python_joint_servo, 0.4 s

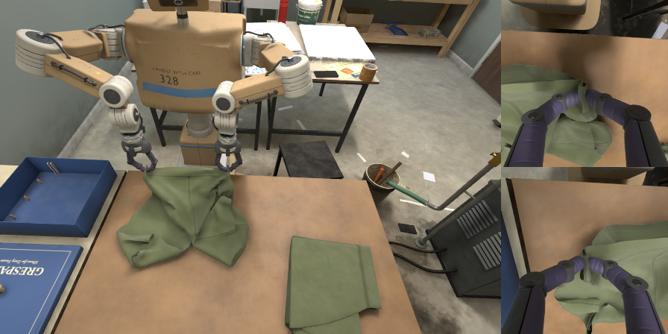R joints 112 12 -117 109 -63 9 95, 359 -133 929, 4 0 -100, 0 100 0, 0, tips 0 -7 143, 0 9 143. L joints 105 20 -112 120 -69 1 103, 327 166 911, 5 0 -100, -9 100 -1, 0, tips 0 8 143, 0 -8 143. Torso joints 514. Base. Camera 936 232 1630, -66 2 -75, -2 100 4
right.servo_j([1.947, 0.205, -2.033, 1.904, -1.098, 0.163, 1.662])
right.gripper.move(0.000)
right.move_thumb(0.000, -0.007, 0.143)
right.move_index(0.000, 0.009, 0.143)
left.servo_j([1.841, 0.343, -1.954, 2.088, -1.204, 0.015, 1.802])
left.gripper.move(0.000)
left.move_thumb(0.000, 0.008, 0.143)
left.move_index(0.000, -0.008, 0.143)
torso.move(0.514)
base.move(0.000, 0.000, 0.000)

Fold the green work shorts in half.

right.servo_j([2.092, 0.216, -1.940, 1.955, -1.163, 0.258, 1.717])
right.move_thumb(0.000, 0.013, 0.132)
right.move_index(0.000, -0.022, 0.124)
left.servo_j([2.082, 0.387, -1.946, 2.083, -1.211, 0.207, 1.705])
left.move_thumb(0.000, -0.013, 0.131)
left.move_index(0.000, 0.021, 0.126)
